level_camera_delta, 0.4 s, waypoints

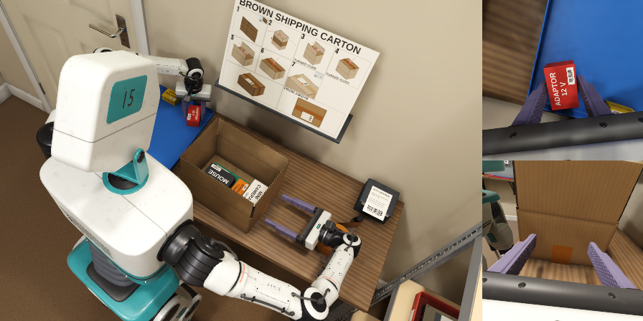R 232 1202 569, -80 24 55, 56 0 83, 100. L -74 1267 1002, 0 100 0, -100 0 5, 57. Base. Camera 1293, 8 84 53, 100 -9 0

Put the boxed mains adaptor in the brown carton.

R500500500500500501500 L500492500500500500483 B500500500
